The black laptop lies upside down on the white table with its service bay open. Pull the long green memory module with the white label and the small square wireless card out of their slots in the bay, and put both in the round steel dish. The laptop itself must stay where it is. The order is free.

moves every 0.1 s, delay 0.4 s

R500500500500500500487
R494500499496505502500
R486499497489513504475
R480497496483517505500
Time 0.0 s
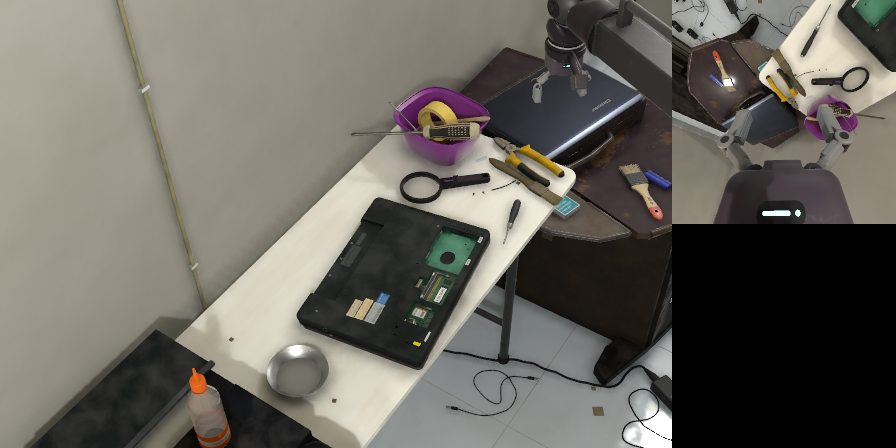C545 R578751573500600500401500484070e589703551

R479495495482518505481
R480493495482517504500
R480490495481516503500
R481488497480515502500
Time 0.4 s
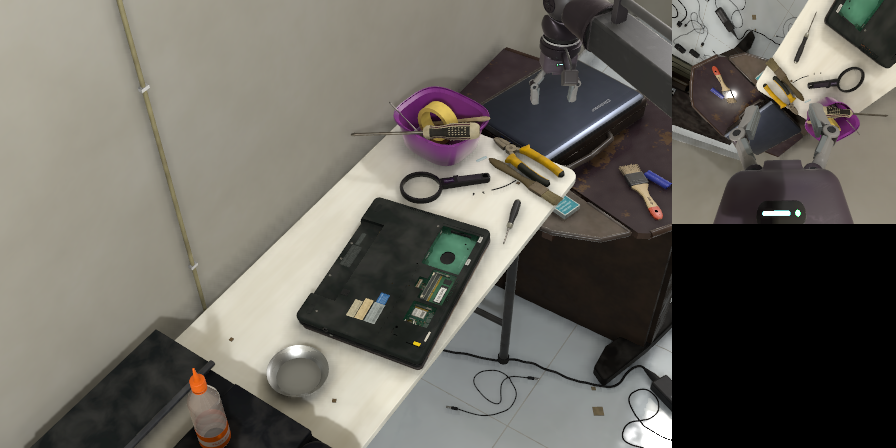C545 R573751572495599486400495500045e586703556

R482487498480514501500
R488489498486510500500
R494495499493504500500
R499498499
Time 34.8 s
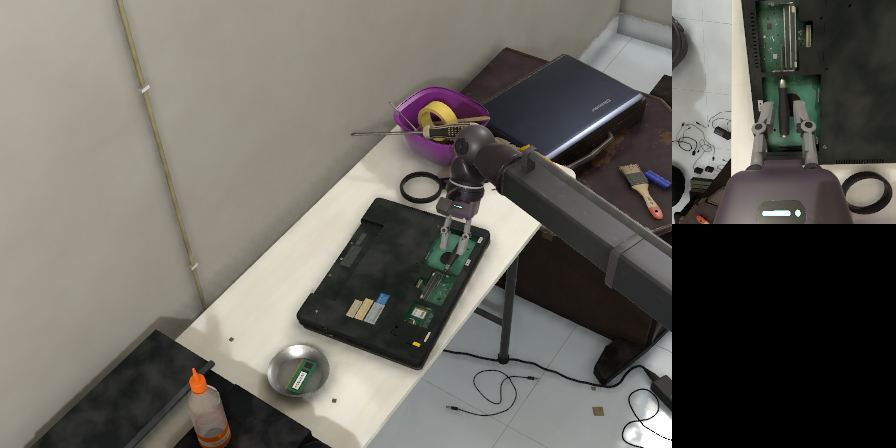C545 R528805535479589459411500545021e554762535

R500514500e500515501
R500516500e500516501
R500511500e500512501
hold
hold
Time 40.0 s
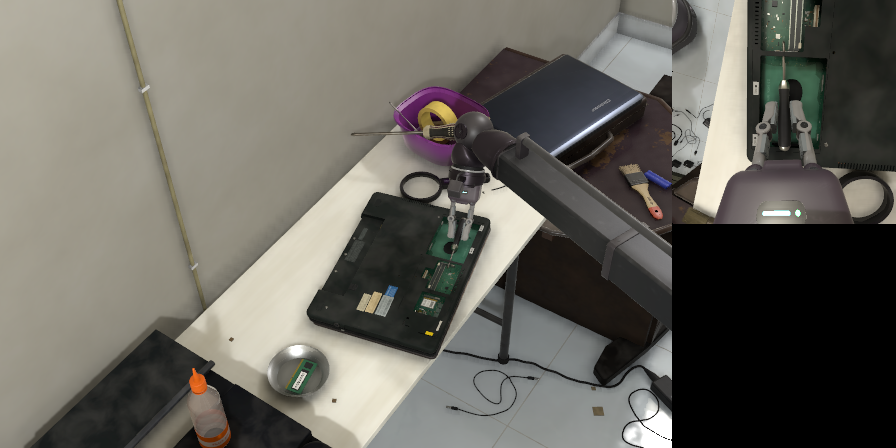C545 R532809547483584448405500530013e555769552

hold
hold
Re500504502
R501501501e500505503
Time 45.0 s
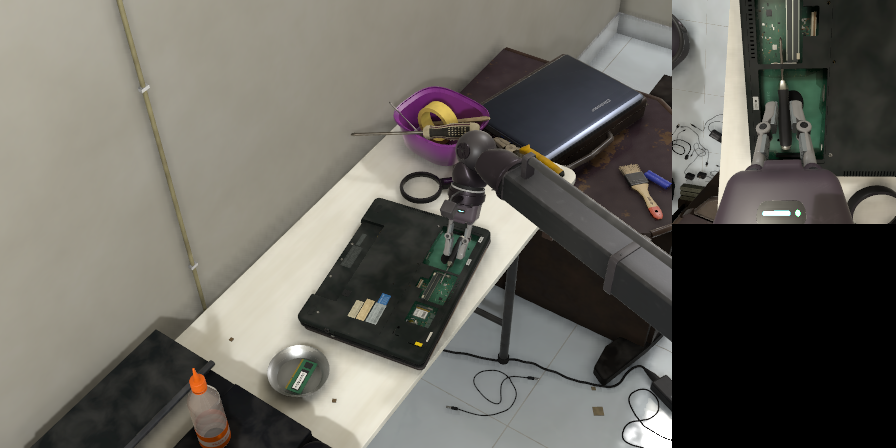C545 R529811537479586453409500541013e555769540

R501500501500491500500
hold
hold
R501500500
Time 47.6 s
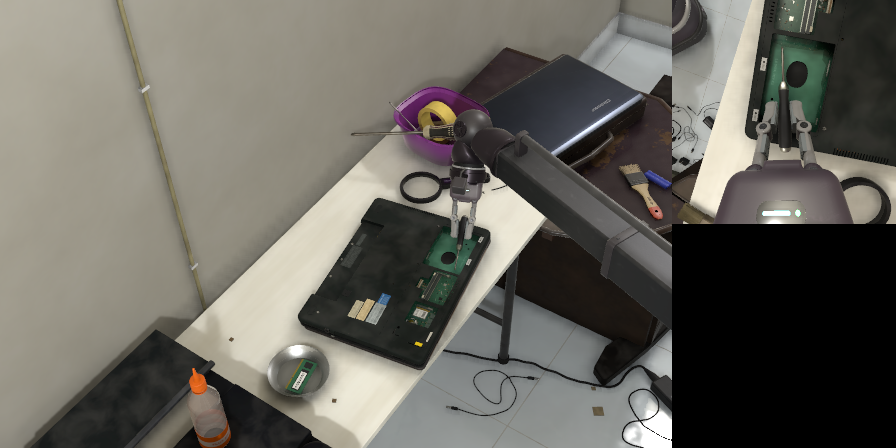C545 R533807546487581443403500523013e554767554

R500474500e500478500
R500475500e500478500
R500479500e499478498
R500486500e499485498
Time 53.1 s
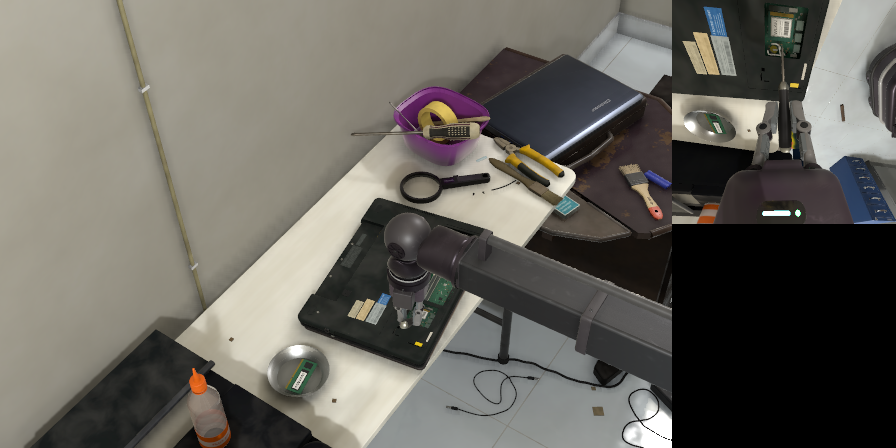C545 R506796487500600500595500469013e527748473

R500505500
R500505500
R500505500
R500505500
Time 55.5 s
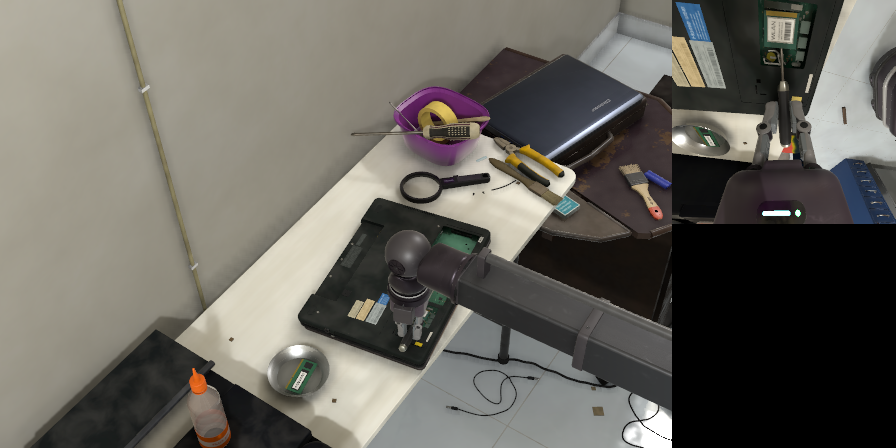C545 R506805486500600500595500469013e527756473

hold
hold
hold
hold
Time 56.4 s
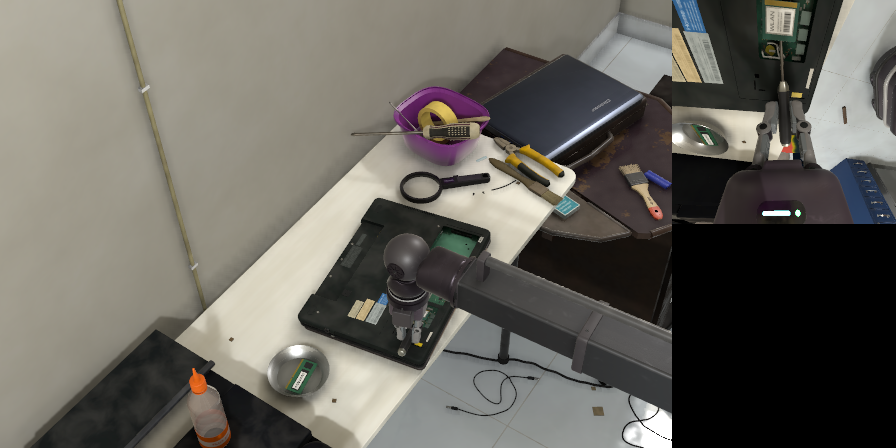C545 R505806485500600500595500469013e527757472

R500504500
R500505500
R500504500
R500504500
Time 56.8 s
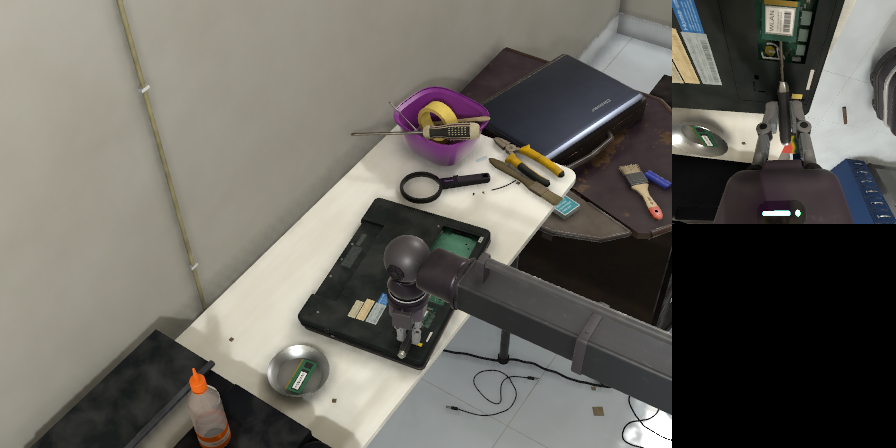C545 R505807485500600500595500469013e527758471

R500503501
R500502501
R500500500
hold
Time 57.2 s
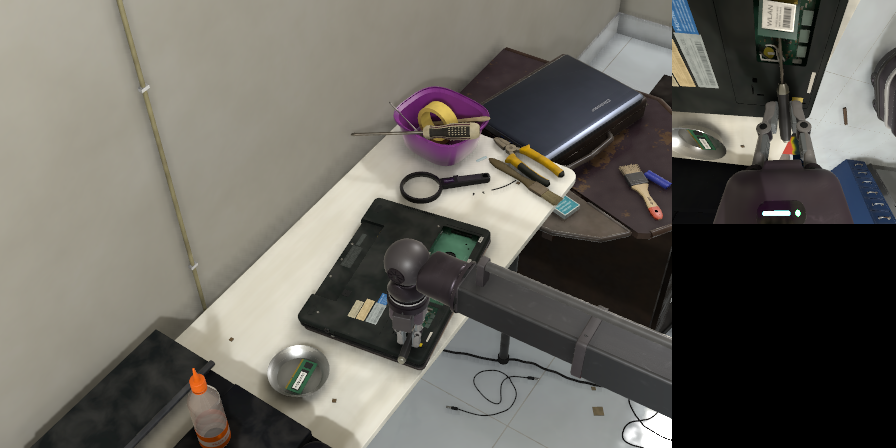C545 R505808485500600500595500469013e527760471

hold
hold
hold
hold
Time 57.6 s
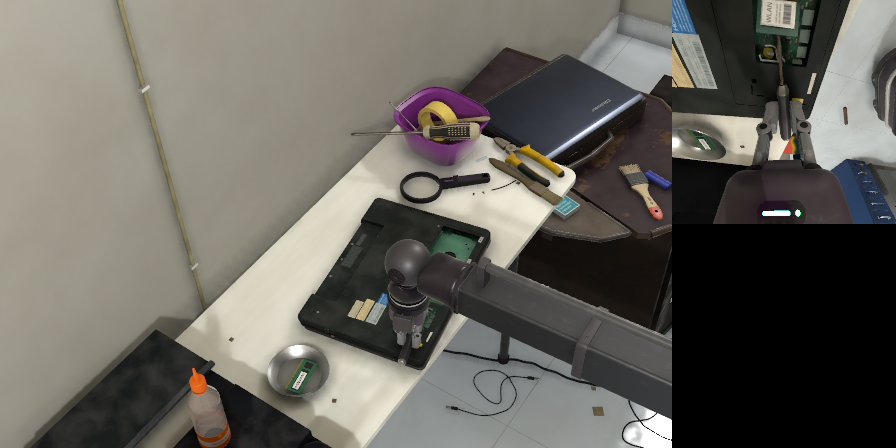C545 R506809485500600500595500469013e527760471

hold
hold
hold
R500500500500500500513
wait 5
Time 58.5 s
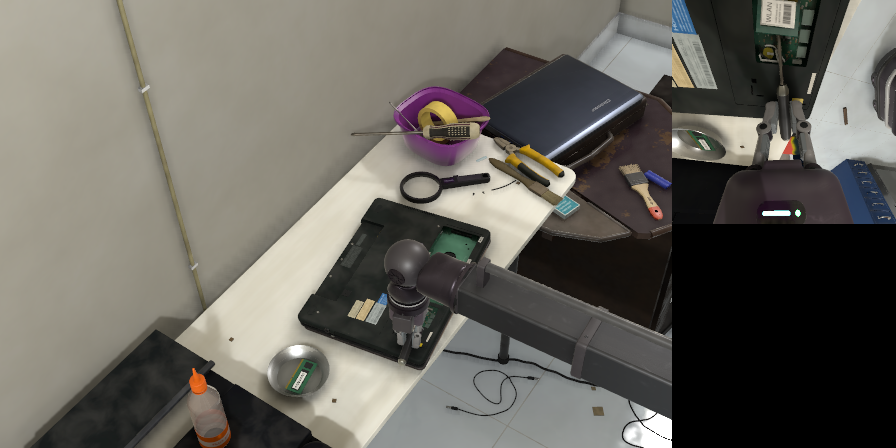C545 R506809485500600500595500469013e527760471

R500499500
R500495500e500495500
R500491500e500491500
R500490500e500490500
hold
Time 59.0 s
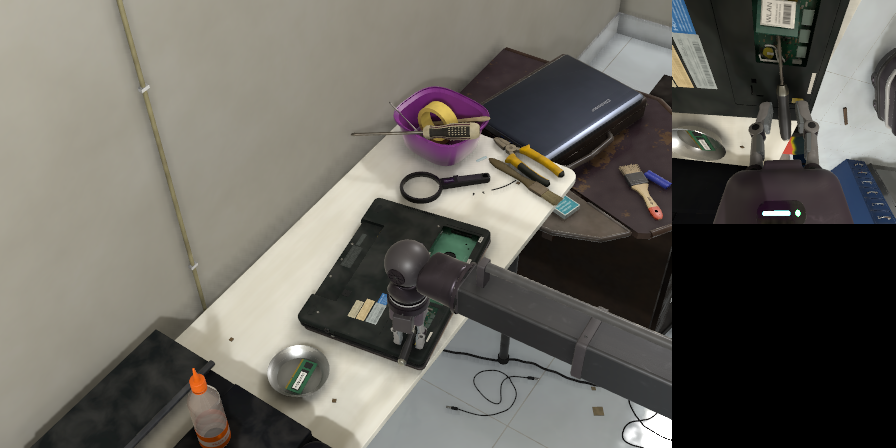C545 R506809485500600500595500469026e527760471

hold
hold
hold
R501500502500500500507
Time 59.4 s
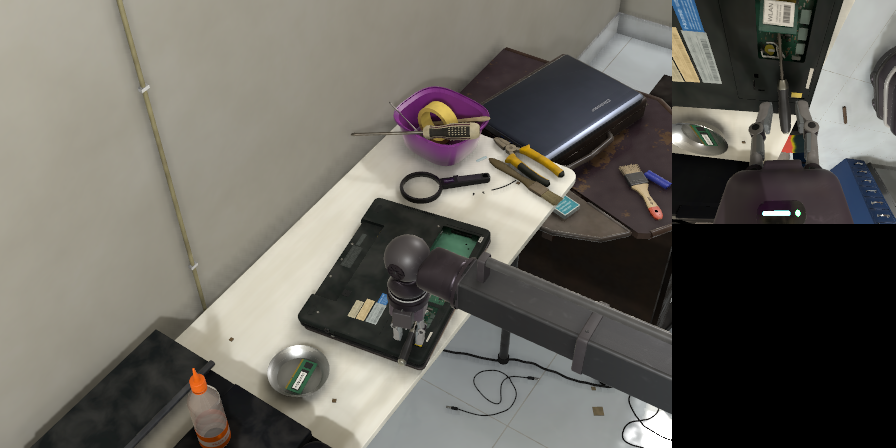C545 R505805485500600500595500469026e527757471

R504500512501503499500
R507499522502506499513
R509500527503507499500
R510500526503506499500
R510500526503506498500
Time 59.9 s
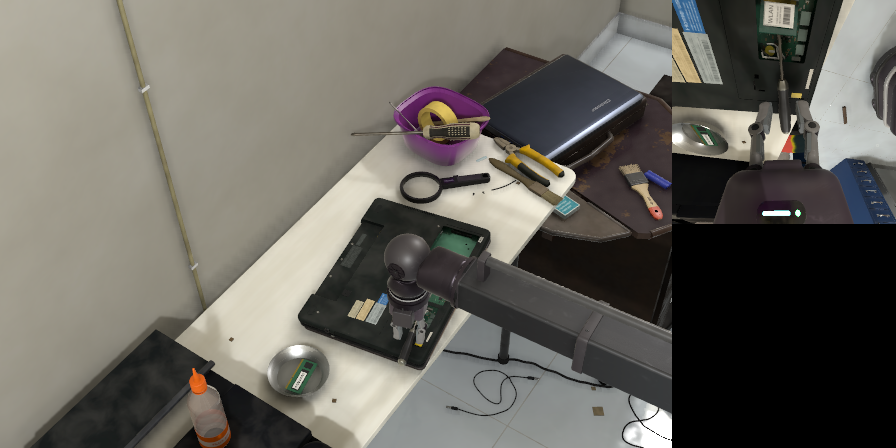C545 R506806487500600501595500468032e527757473

R510499525503507498500
R506499515
R503499506
hold
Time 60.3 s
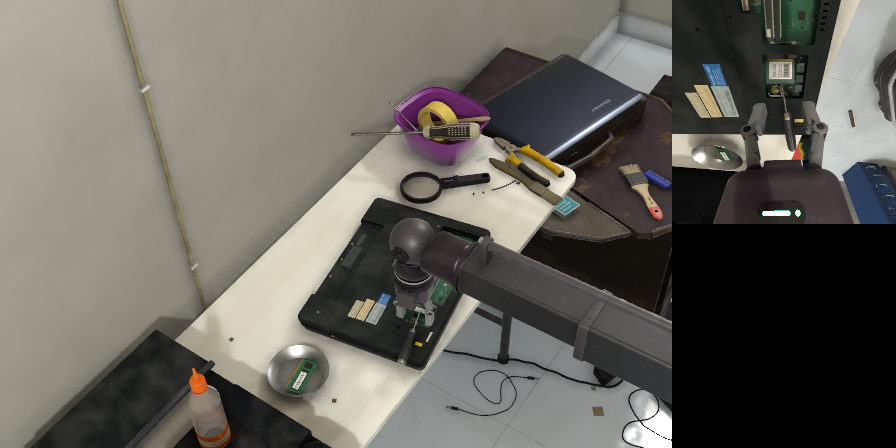C545 R509806497502600504592500460039e529757479

hold
hold
hold
R500501500
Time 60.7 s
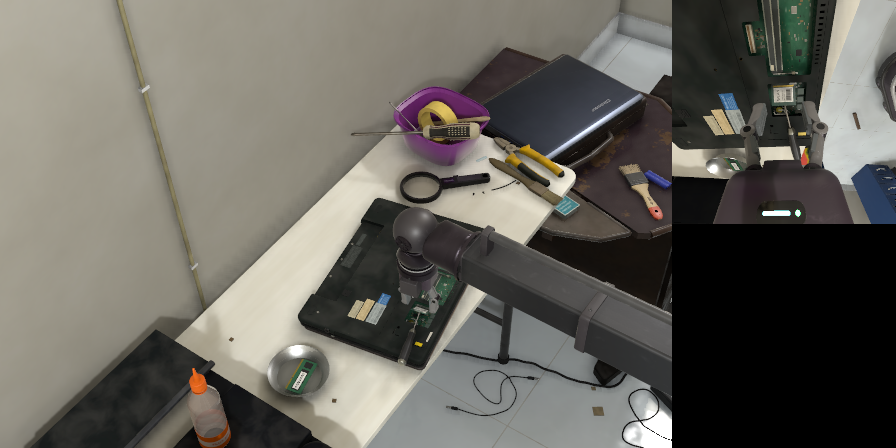C545 R511805502503600506590500456039e530757485

R500502500
R500503500
R500504500
R500504500
R500504500
R500504500
R500505500
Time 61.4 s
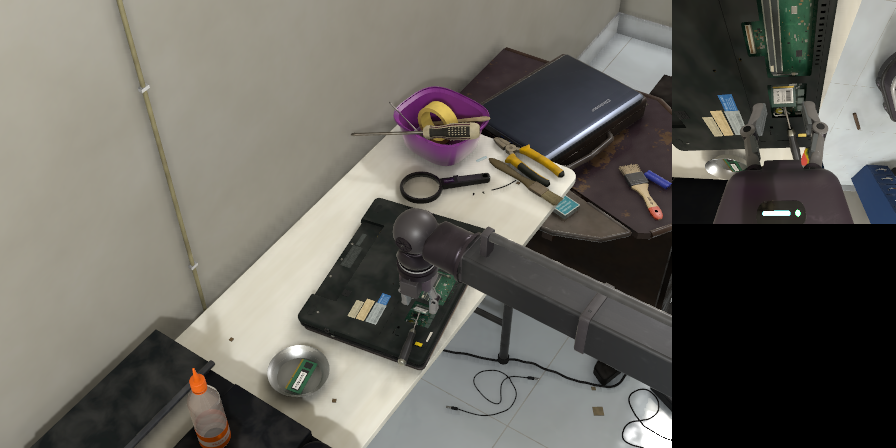C545 R511806502503600506590500456039e530758485

R500505500
R500504500
R500504500
R500503500
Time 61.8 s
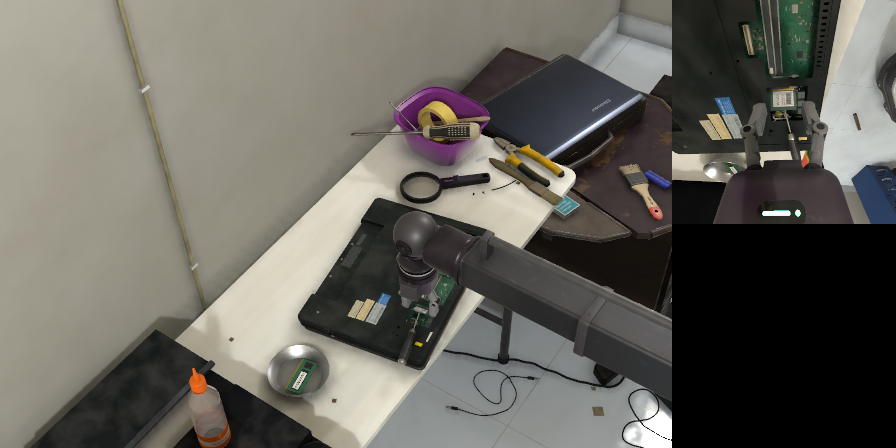C545 R511808502503600506590500456039e530759485

R500500500
hold
hold
hold
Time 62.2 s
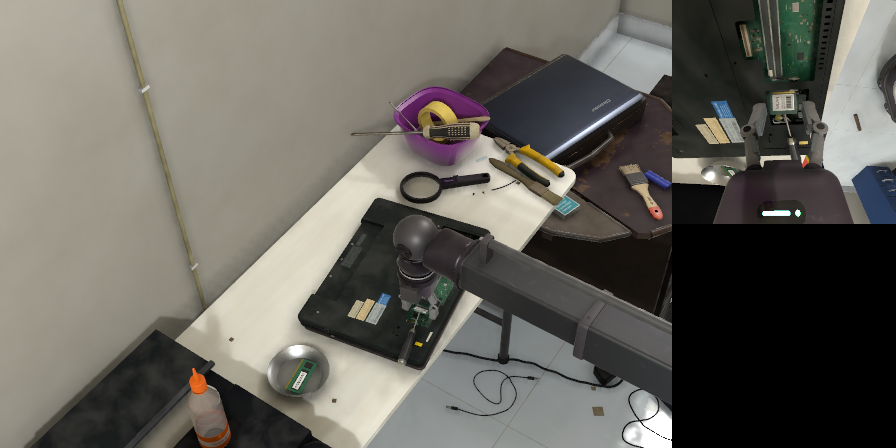C545 R511810502503600506590500456039e530761485

hold
hold
R500499500505499497500
R499498499509498495490
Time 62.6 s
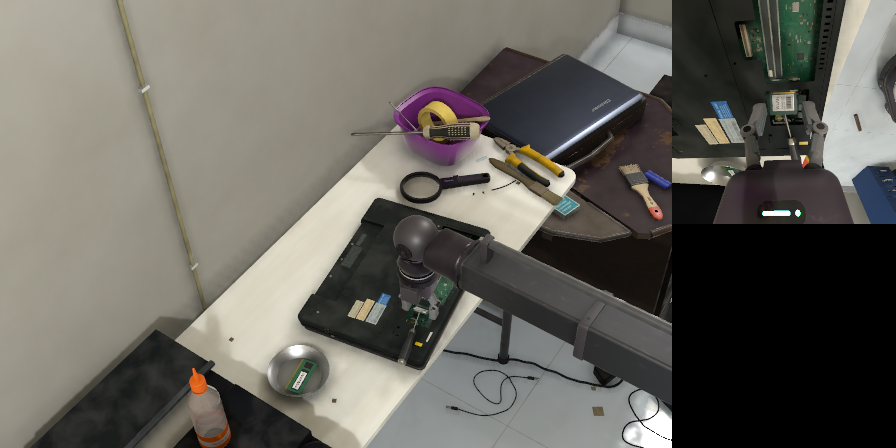C545 R511810502503600506590500456039e530761485

R499498499507499496490
R500499500502499499487
R500500500
R500500500500500500494
hold
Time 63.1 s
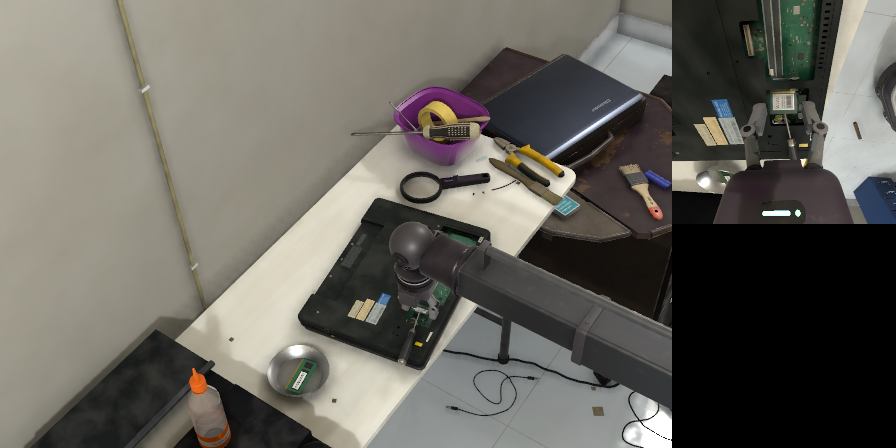C545 R511809502507599515590500457035e528761480

hold
R500498500
R500492500e500492500
R500485500e500485500
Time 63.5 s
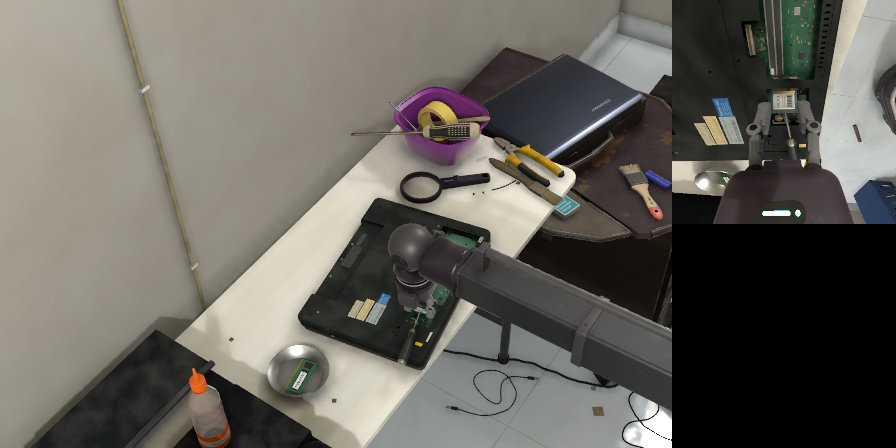C545 R511809502507599515590500457029e528761480

R500484500e500484500
R500489500e500489500
hold
hold
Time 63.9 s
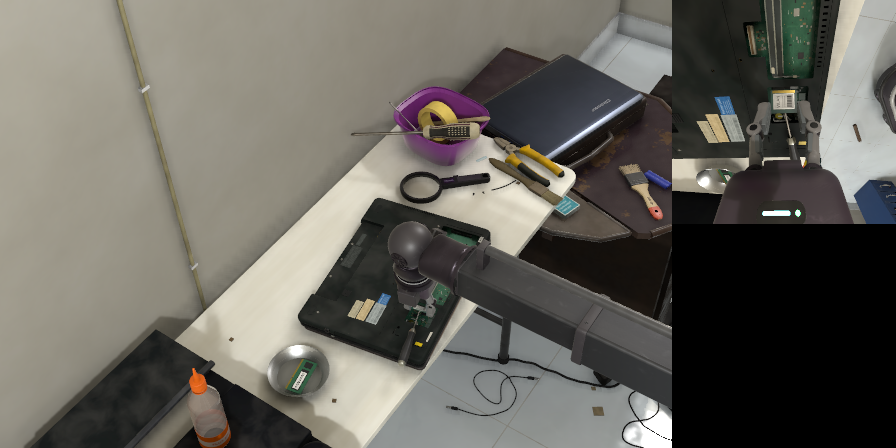C545 R511806502507599515590500457029e528758480

R497501499500498500500
R482500495503488502500
R465499491505476504500
R457498487507471504500
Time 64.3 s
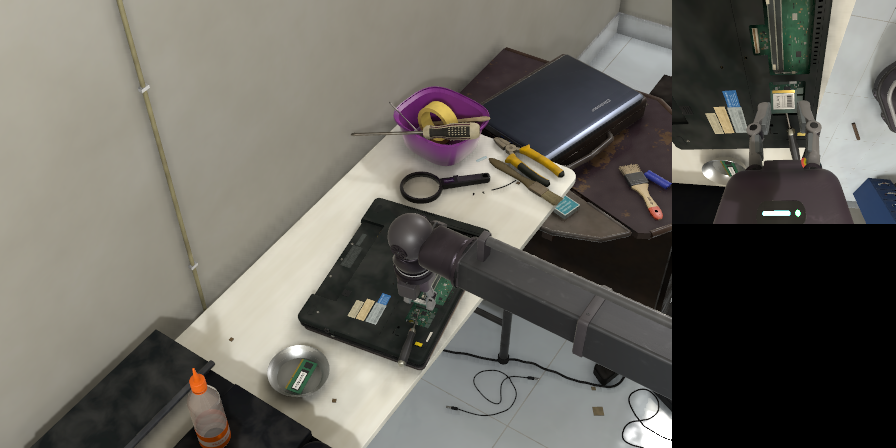C545 R511803502507599515590500457029e528755480

R455496486508470504500
R455495484508470504500
R456495483509470504500
R457495482510471504500
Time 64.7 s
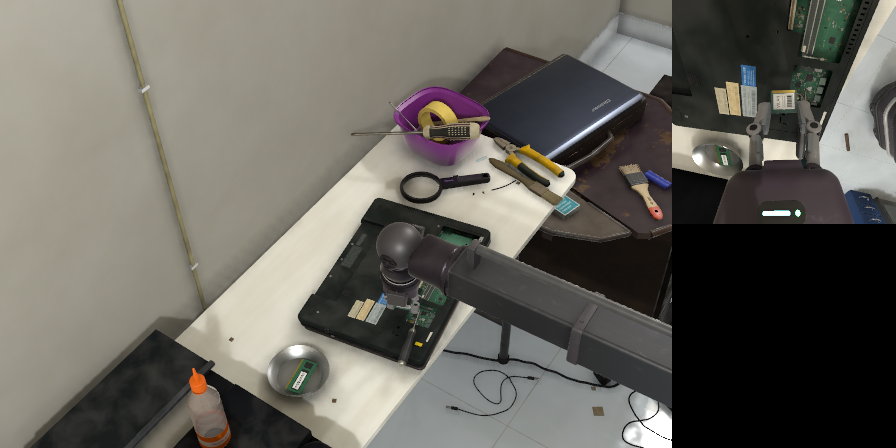C545 R501803499500598520598505479029e524756477

R457494480511471503500
R457493478511471502500
R457491477512471502500
R458490475513472502500
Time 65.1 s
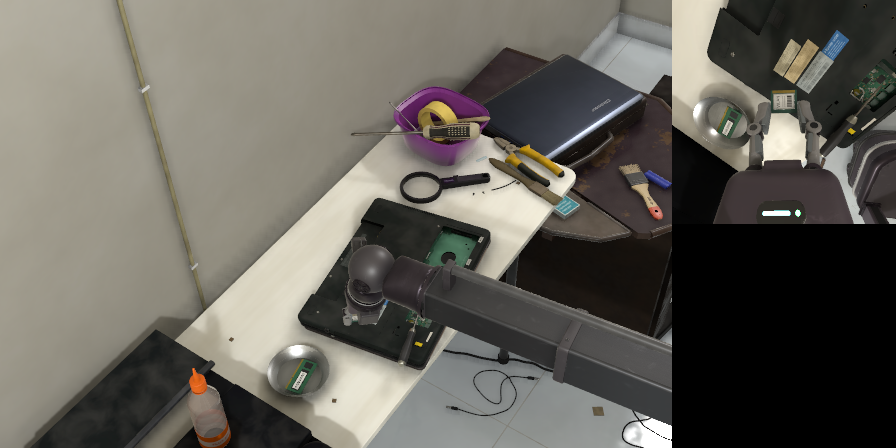C545 R482801491483594529596510525029e514755466

R461491476513474502500
R476494484508484502500
R491498495
R500500500
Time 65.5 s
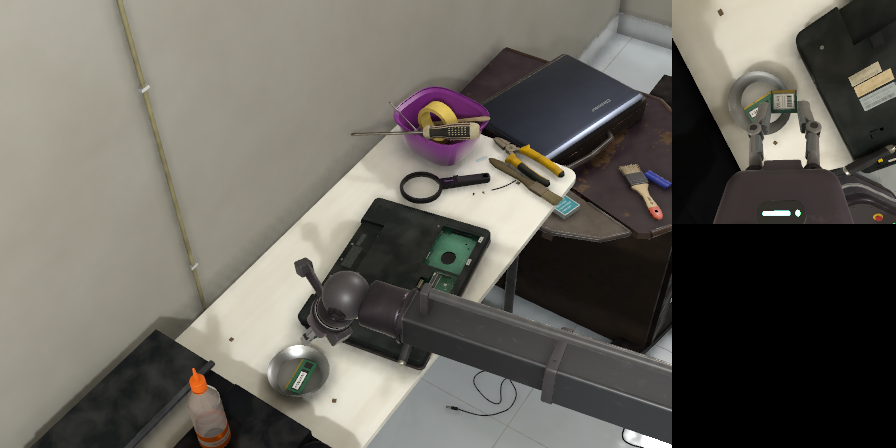C545 R464798480466588534577505564029e505756455

R501500501500500500500
R501500500
R500501500
R500505500e499505500
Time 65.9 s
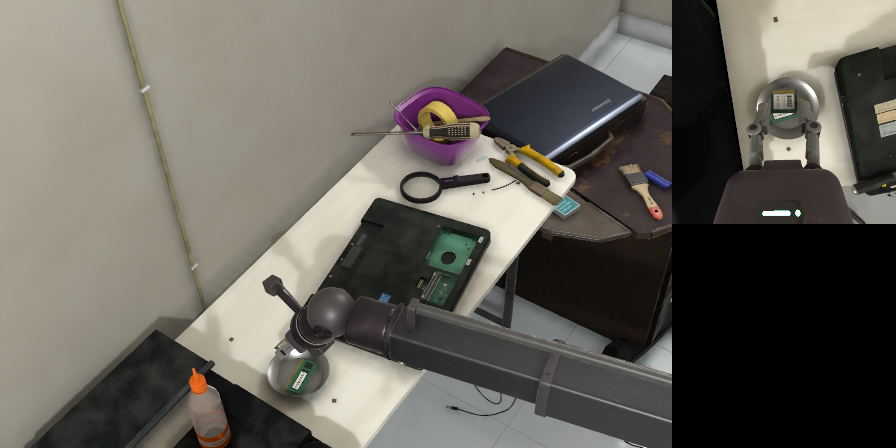C545 R456796475458584534563500578029e500755449

R500513500e500513500
R500521500e499519501
R500527500e498523502
R500528500e498523502
R500527501e499522502
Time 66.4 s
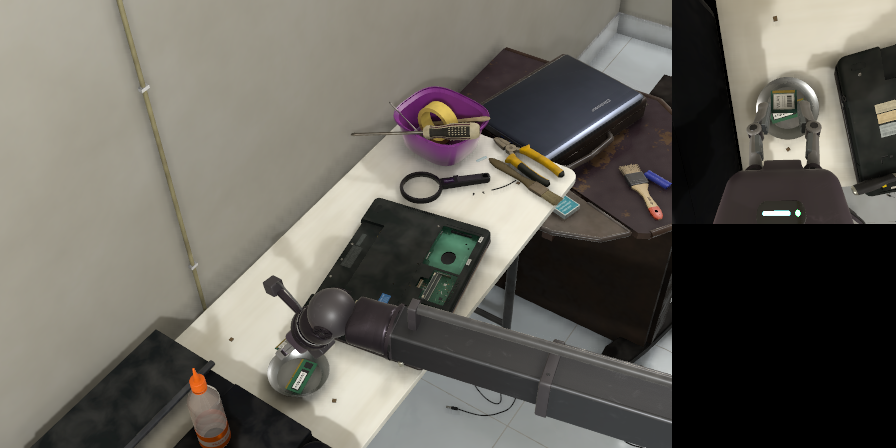C545 R456798474458584535563500578029e500758449

R500523500e501522500
R500515500e502516499
Re501506499
hold
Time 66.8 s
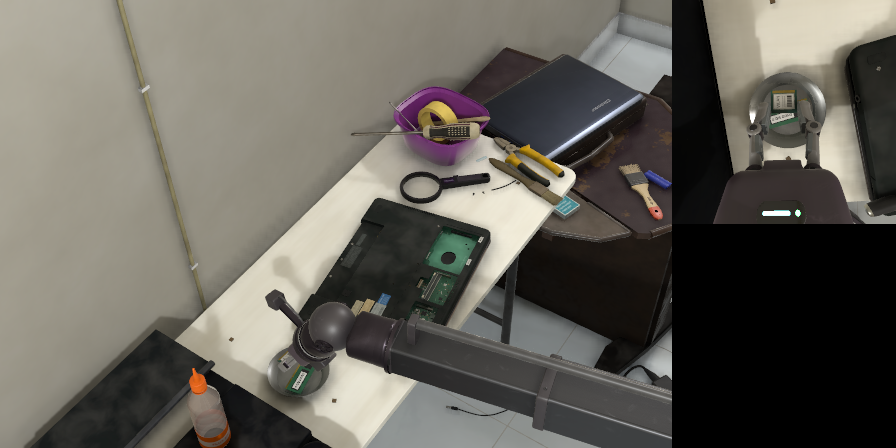C545 R456808474458584534563500578029e500768449

hold
hold
hold
hold
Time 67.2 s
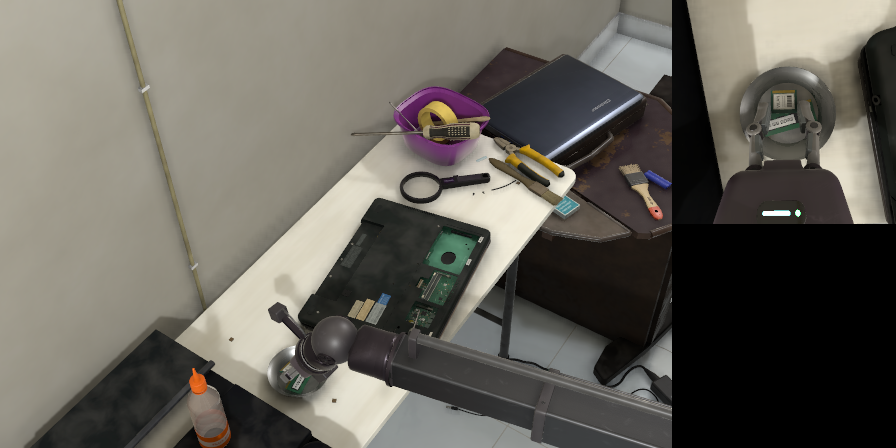C545 R456813475458584535563500578029e500772449

hold
R500502500
R500503500
R500504500
R500504500
R500504500
R500499500e500499500
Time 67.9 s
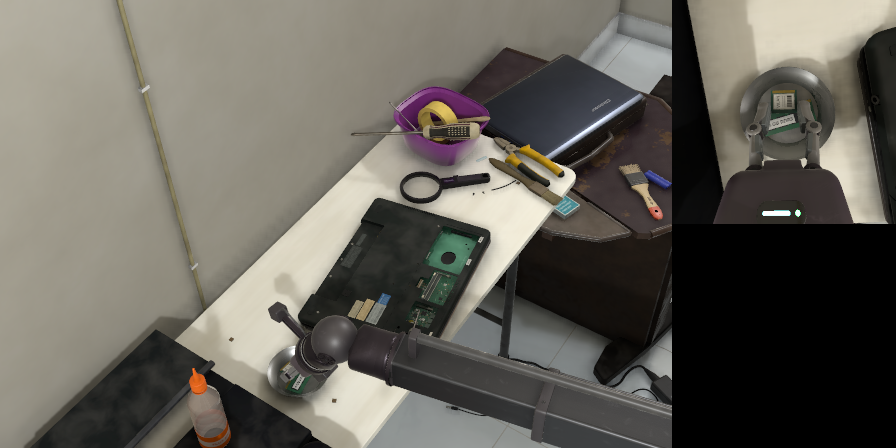C545 R456814475458584535563500578029e500773449

hold
hold
hold
hold
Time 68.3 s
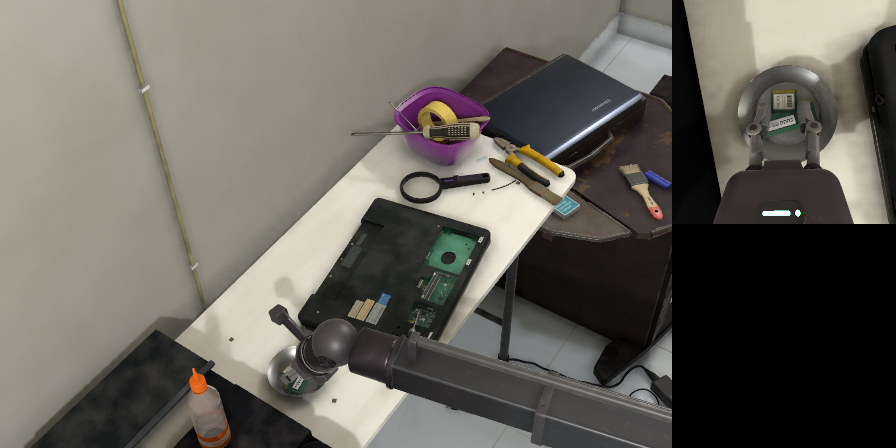C545 R456815475457583535563500578029e500774448

R500500500500500500510
R500500500500500500506
hold
hold
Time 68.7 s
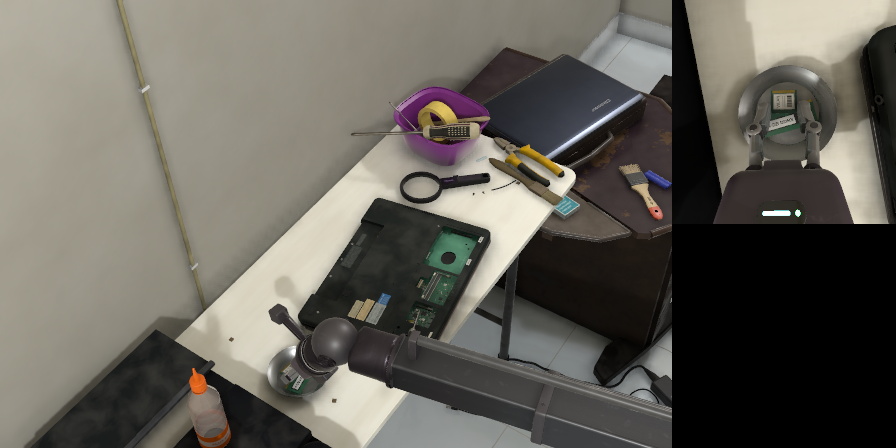C545 R456814475458584535563500578029e500773449

hold
hold
R500499500
R500494500e500494500
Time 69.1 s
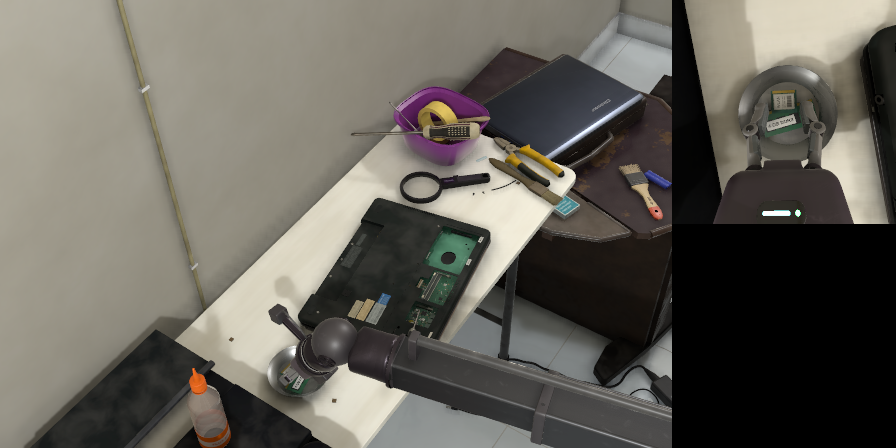C545 R456814474458584535563500578035e500773449

R500485500e500485500
R500477500e501479500
R500474500e501477500
R500476500e500477500
R500482500e500482501
R500491500e500491501
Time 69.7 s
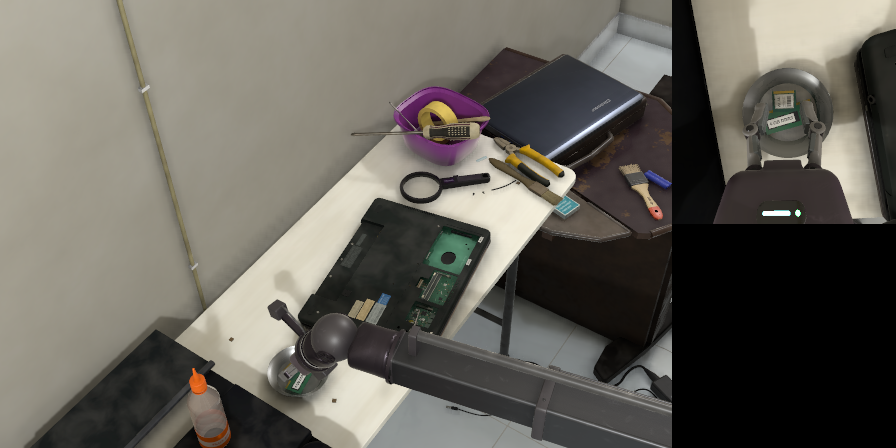C545 R456809474458584535563500578035e500768448

hold
hold
hold
hold
